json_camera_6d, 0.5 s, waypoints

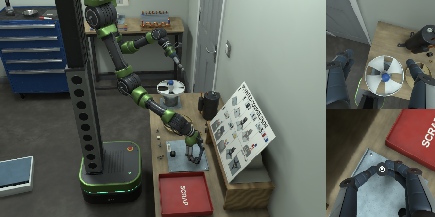R 179 265 1585, 22 96 18, -79 29 -54, 18, tips 0 -16 144, 12 18 146, -12 20 146. L 105 -287 1960, 51 62 60, 23 57 -79, 120, tips 0 69 146, 12 -68 147, -12 -68 147. Base. Camera 2017, 1 -81 -59
{"right": {"position": [0.179, 0.265, 1.585], "rotation": [0.565, 0.028, -0.825, -0.795, 0.286, -0.535], "gripper": 0.018, "thumb": [0.000, -0.016, 0.144], "index": [0.012, 0.018, 0.146], "middle": [-0.012, 0.020, 0.146]}, "left": {"position": [0.105, -0.287, 1.960], "rotation": [0.829, -0.540, -0.146, 0.235, 0.572, -0.786], "gripper": 0.120, "thumb": [0.000, 0.069, 0.146], "index": [0.012, -0.068, 0.147], "middle": [-0.012, -0.068, 0.147]}, "base": [0.000, 0.000, 0.000]}

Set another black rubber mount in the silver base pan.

{"right": {"position": [0.179, 0.284, 1.598], "rotation": [0.565, 0.028, -0.825, -0.795, 0.286, -0.535], "gripper": 0.003, "thumb": [0.000, -0.003, 0.139], "index": [0.012, 0.005, 0.141], "middle": [-0.012, 0.007, 0.141]}, "left": {"position": [0.105, -0.287, 1.960], "rotation": [0.829, -0.540, -0.146, 0.235, 0.573, -0.785], "gripper": 0.120, "thumb": [0.000, 0.069, 0.146], "index": [0.012, -0.068, 0.147], "middle": [-0.012, -0.068, 0.147]}, "base": [0.000, 0.000, 0.000]}
